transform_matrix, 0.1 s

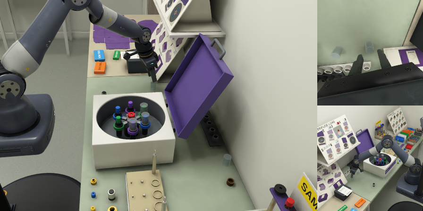R 595 270 74, 27 6 -96, -22 97 0, 42. Base. Camera 400 -862 792, 16 78 -61, 99 -16 6
matrix: -0.938 -0.225 0.265 0.595 -0.217 0.974 0.060 0.270 -0.272 -0.002 -0.962 0.074; gripper: 0.042
base: 0.000 0.000 0.000

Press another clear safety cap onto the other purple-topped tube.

matrix: -0.938 -0.225 0.265 0.596 -0.217 0.974 0.060 0.269 -0.272 -0.001 -0.962 0.075
